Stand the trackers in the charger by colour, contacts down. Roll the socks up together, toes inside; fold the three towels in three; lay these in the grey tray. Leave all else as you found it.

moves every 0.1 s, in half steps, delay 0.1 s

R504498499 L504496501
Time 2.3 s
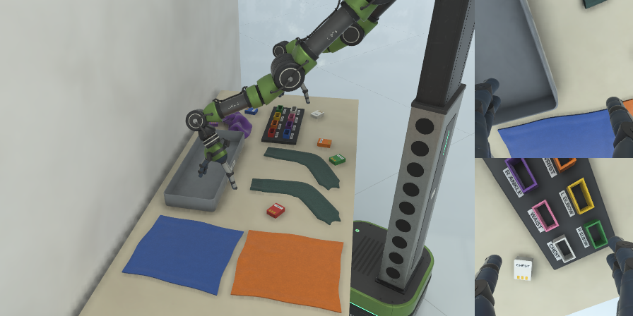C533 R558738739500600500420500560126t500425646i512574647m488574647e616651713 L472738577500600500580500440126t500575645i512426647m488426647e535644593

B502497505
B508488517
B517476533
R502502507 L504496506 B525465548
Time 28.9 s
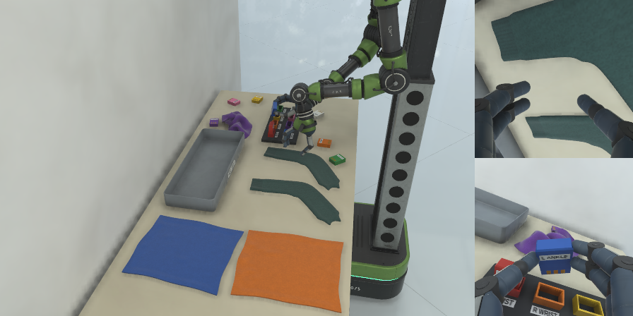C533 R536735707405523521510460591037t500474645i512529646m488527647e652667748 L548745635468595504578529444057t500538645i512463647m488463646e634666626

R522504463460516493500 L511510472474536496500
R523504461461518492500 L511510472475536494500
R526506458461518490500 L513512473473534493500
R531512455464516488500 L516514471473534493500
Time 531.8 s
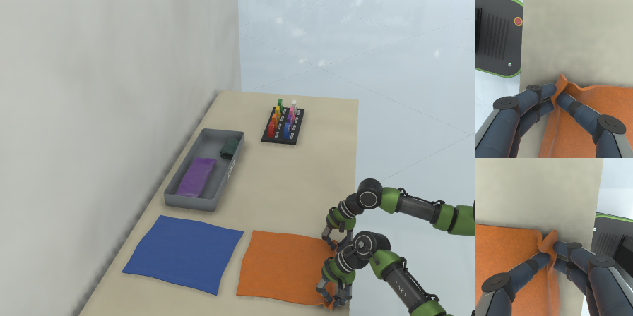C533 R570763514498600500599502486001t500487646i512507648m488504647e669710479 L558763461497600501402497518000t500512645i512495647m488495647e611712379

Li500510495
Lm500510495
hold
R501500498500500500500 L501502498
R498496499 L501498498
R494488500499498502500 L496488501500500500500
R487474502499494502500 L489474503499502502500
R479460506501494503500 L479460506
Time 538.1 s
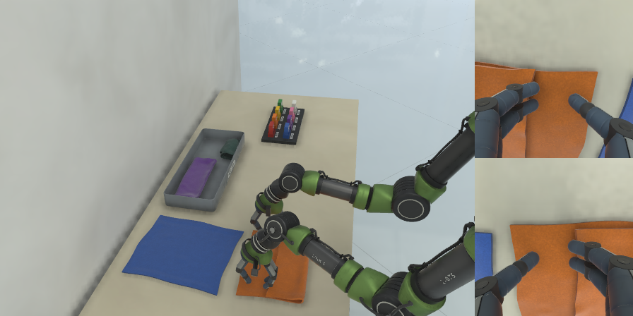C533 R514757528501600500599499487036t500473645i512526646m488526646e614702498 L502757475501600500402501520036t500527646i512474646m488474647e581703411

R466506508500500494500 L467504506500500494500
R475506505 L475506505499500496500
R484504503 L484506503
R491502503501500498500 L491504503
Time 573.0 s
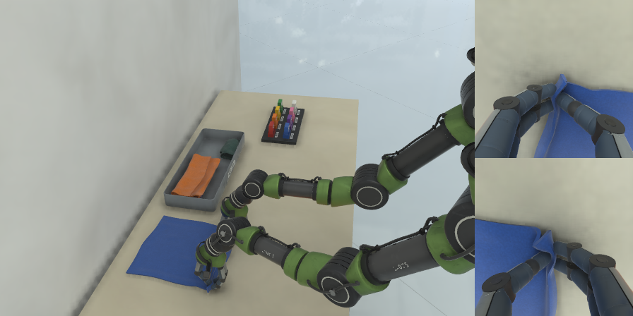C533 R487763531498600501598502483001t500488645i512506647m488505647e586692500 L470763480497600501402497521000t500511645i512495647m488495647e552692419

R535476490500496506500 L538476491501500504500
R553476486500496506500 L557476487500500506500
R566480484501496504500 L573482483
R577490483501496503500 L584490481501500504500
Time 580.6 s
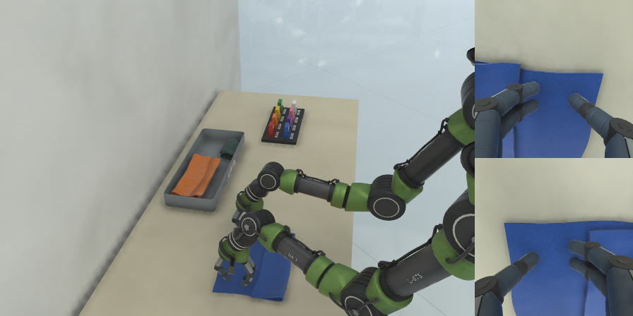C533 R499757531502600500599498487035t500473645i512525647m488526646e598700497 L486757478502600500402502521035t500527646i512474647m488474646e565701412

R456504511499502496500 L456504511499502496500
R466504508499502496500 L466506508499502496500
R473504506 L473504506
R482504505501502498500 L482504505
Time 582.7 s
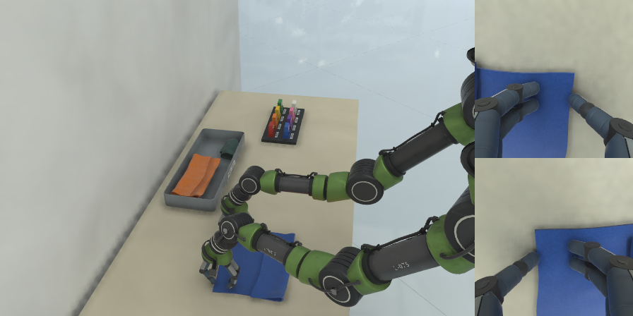C533 R489763533506600499599494485035t500474645i512525647m488526647e583689502 L476763481506600499403506522035t500527646i512474647m488474646e553692419

hold
Rt500504500i500495500m500495500 Lt500495500i500505500m500505500
R503504499 L501504498
Rt500504500i500495500m500494500 L501506498t500495500i500505500
Rt500504500i500495500m500495500 Lt500495500i500505500m500504500
Rt500504500i500495500m500495500 Lt500495500i500505500m500504500
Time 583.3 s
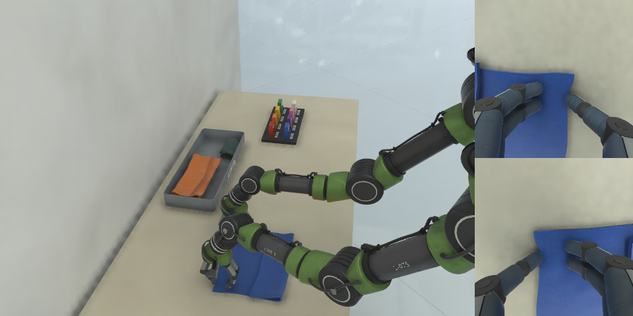C533 R489763533506600499599494485028t500477645i512522647m488522647e583689502 L476763481506600499403506522027t500522645i512478646m488478646e553692420

Rt500504500i500495500m500495500 Lt500495500i500505500m500504500
Rt500504500i500495500m500495500 Lt500495500i500505500m500504500
Rt500504500i500495500m500495500 Lt500495500m500504500
Rt500504500i500495500m500495500 Lt500495500i500504500m500504500
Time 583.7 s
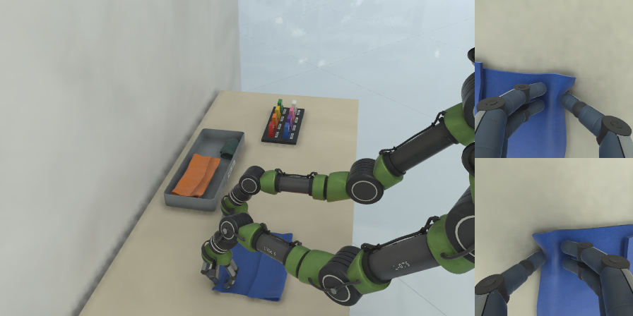C533 R489763533506600499599494485018t500482645i512517647m488517647e583689502 L476763481506600499403506522017t500516645i512483646m488482646e553692420

Rt500504500i500495500m500495500 Lt500495500i500504500m500504500
Rt500504500i500495500m500495500 Lt500495500i500504500m500504500
Rt500504500i500495500m500495500 Lt500495500i500504500m500504500
Rt500504500i500495500m500495500 Lt500495500i500504500m500504500
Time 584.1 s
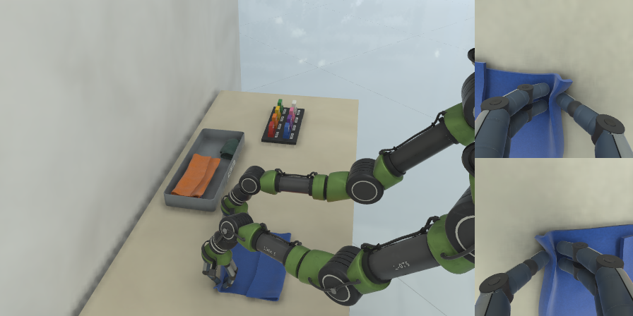C533 R489763533506600499599494485008t500486645i512511647m488512646e583689502 L476763481506600499403506522007t500511646i512486646m488486646e553692420

Rt500505500i500495500m500495500 Lt500494500
Rt500505500i500495500m500495500 Lt500494499i500504500m500505500
R501506498t500506500i500494500m500497500 Lt500498499i500505500
Rt500501499i500496499m500499499 Lm500501500
Rt500508497i500494498m500494498 Lt500493498i500503499m500504499
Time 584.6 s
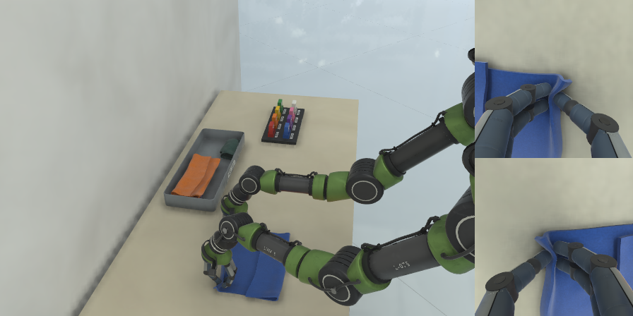C533 R489763533506600499599494485003t500489647i512508648m488509647e583689502 L476763481506600499403506522004t500509647i512489647m488487647e553692420

Rt500513494i500490496m500489496 Lt500488495i500505497m500507497
Rt500517492i500487494m500487495 Lt500484493i500509496m500511496
Lt500484492i500510496m500512495
Ri500488495 L503506497
Lm500510496
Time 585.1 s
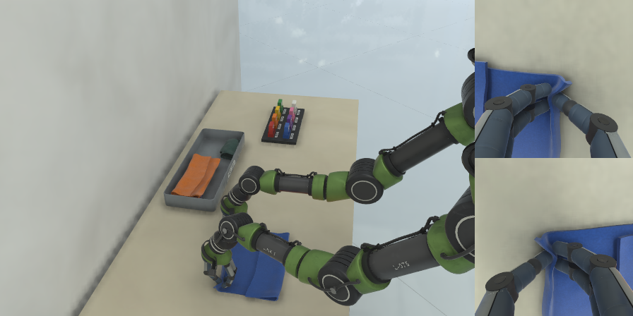C533 R488763533506600499599494485000t500490646i512506647m488507647e582689502 L476763481506600499403506522000t500506646i512489646m488489646e553692420

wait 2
R504502499 L503502497
R505496497500498500500 L505496497
R509482497500496500500 L509482497
R514466494500494500500 L516466495
R523452493499494502500 L526452492501500503500
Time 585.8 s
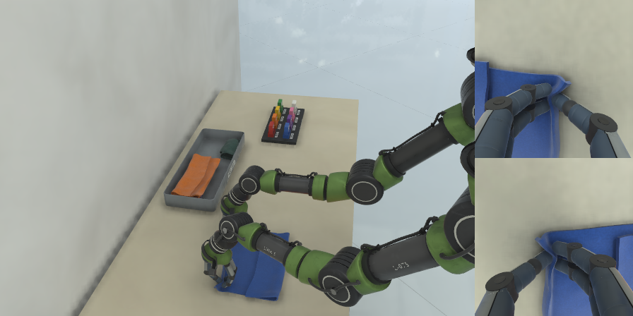C533 R489763533506600499599494486000t500490646i512506647m488506646e583690502 L476763481506600499403506522000t500505646i512489646m488489646e554693419

R533444490 L535444490
R542444488501498504500 L542446488501500504500
R549450486 L549450486
R555456486501500504500 L554458484501500504500
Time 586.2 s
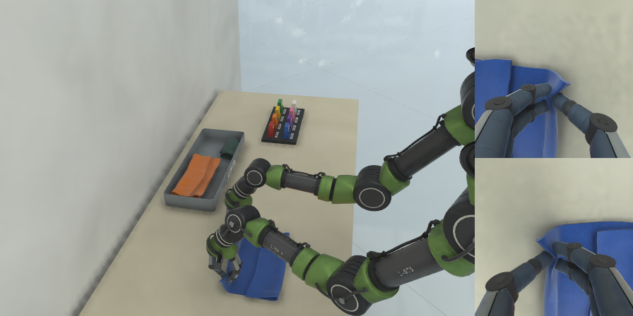C533 R493755532504600499599496488000t500490646i512506647m488506646e590695500 L481755479504600499403504522000t500505645i512489646m488489646e559697416

R560464484 L558464483
R562474482501500504500 L564476483501500503500
R565486481 L567486482501500503500
R567500480 L567500480501500504500
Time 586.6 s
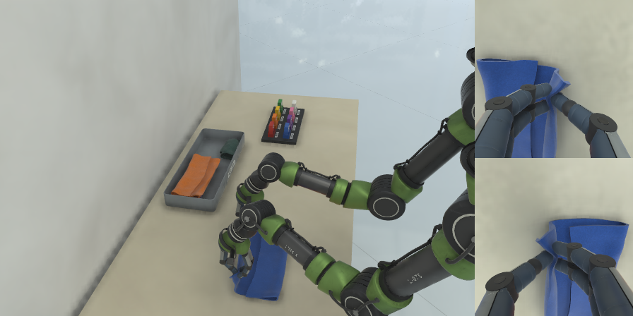C533 R502748530502600500599498488000t500490646i512506647m488506646e599701497 L490748477502600500402502522000t500505646i512489646m488489646e566702411

R567510482499500502500 L567510482
R562520482499500502500 L562520482
R555524484 L557524485
R547528486 L549528486
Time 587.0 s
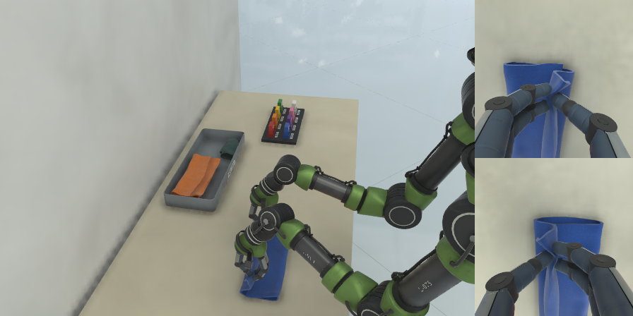C533 R513749527500600500599500488000t500490646i512506647m488506646e610706493 L501749474500600500402500522000t500505646i512489646m488489646e574706405

R539528489 L540528488
R530526491 L530526491
R523522493 L523522493
R514514494 L516516495
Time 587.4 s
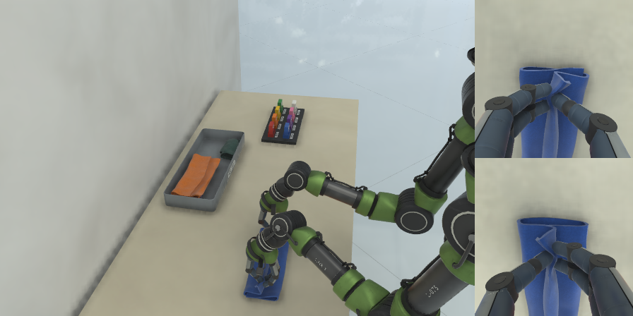C533 R520754525500600500599500488000t500490646i512506647m488506646e617708491 L508754472500600500402500522000t500505646i512489646m488489646e579708401

R509510497 L509510497
hold
L503502499
R503500499
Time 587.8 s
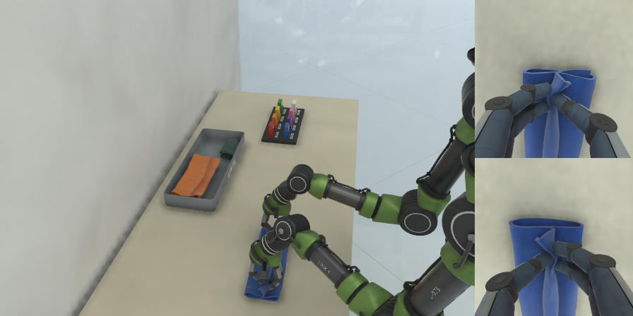C533 R521756524500600500599500488000t500490646i512506647m488506646e619709490 L509756472500600500402500522000t500505646i512489646m488489646e580709400

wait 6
Rt500512494i500492496m500492496 Lt500490494i500508497m500507497
Rt500501498i500503499m500503499 Lt500503498i500499499m500498499
Rt500487499i500515499m500516500 Lt500517500i500489500m500488500
Rt500483500i500519500m500519501 Lt500521501i500485501m500485501
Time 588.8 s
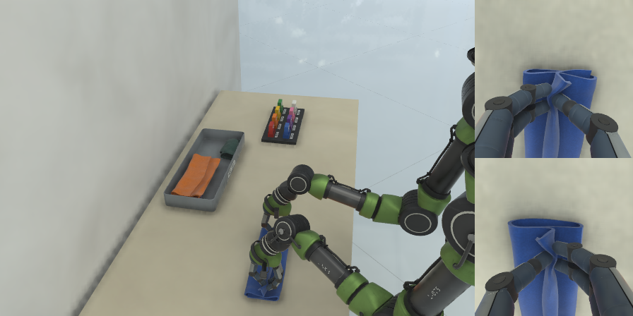C533 R522757524500600500599500488000t500490645i512507647m488507646e619709490 L509756472500600500402500522000t500506645i512489646m488489646e580709400

Rt500483501i500517501m500517501 Lt500518501m500487501
Rt500492500i500509500m500509500 Lt500509500
Rt500497500 Li500497500
Ri500501500m500501500 Lm500499500
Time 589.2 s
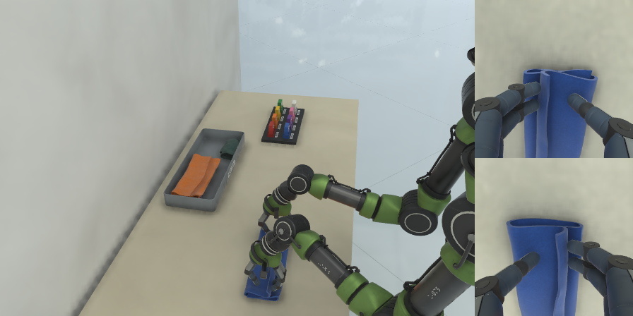C533 R522757524500600500599500488035t500473646i512525647m488525647e619709490 L509756472500600500402500522034t500526646i512475647m488475646e580709400

L503500497
R505500497 L505500497
R510502495 L511502497
R516504495 L518504495
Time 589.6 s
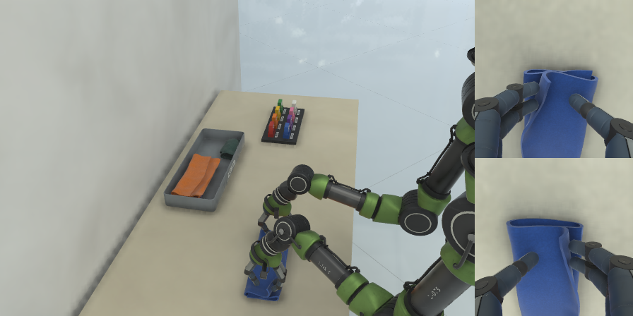C533 R522757524500600500599500488037t500473645i512526647m488526647e619709490 L510757472500600500402500522036t500527645i512474647m488474647e580709400

R521504492501500503500 L525504495501500503500
R525502493502502507500 L528504497500500506500
R528502492501504511500 L530500497503500511500
R528498492501504515500 L528498497504500514500
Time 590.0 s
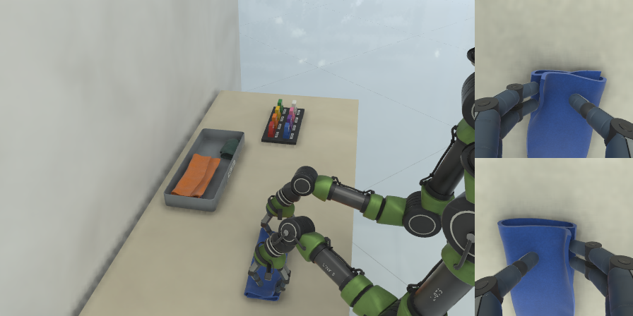C533 R524757523499600500599501488037t500473645i512526647m488526647e623710489 L513757471499600500402499522036t500527645i512474647m488474647e582709398

R526498492503504518500 L527498496503500516500
R523496493503504518500 L523496495503500516500
R516494495503502516500 L518496495503500516500
R511496497503502511500 L514496496503500511500
